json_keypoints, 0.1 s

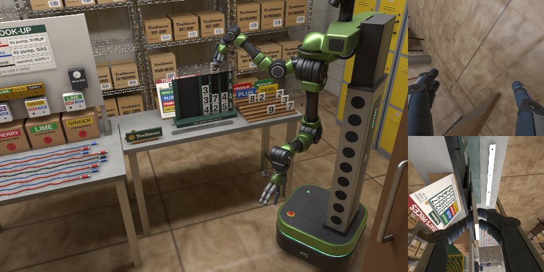R 768 59 1107, 22 38 -90, -83 55 2, 2, tips 0 -10 145, 12 8 147, -12 8 146. L 86 562 693, 1 59 -81, -2 -81 -59, 126, tips 0 75 145, 12 -74 147, -12 -74 147. Base. Camera -478 1674 1760, 56 -66 -49, -78 -62 -6
{"right": {"points": [741.1, 13.9, 1215.4, 776.8, 53.1, 1107.2, 758.9, 65.0, 1107.7], "thumb": [0.0, -10.2, 144.8], "index": [11.5, 8.5, 146.7], "middle": [-11.5, 8.3, 146.5]}, "left": {"points": [84.1, 491.8, 790.2, 84.7, 503.3, 650.2, 87.0, 621.4, 736.1], "thumb": [0.0, 75.2, 145.4], "index": [11.5, -74.1, 146.5], "middle": [-11.5, -74.1, 146.5]}, "base": [0.0, 0.0, 0.000]}

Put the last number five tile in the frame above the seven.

{"right": {"points": [746.9, 12.0, 1212.3, 780.8, 51.6, 1103.7, 764.0, 62.4, 1104.2], "thumb": [0.0, -2.6, 141.8], "index": [11.5, 1.8, 144.1], "middle": [-11.5, 2.4, 144.0]}, "left": {"points": [84.1, 492.0, 790.1, 84.7, 503.6, 650.0, 87.0, 621.7, 736.0]}, "base": [-0.1, 0.0, 0.000]}
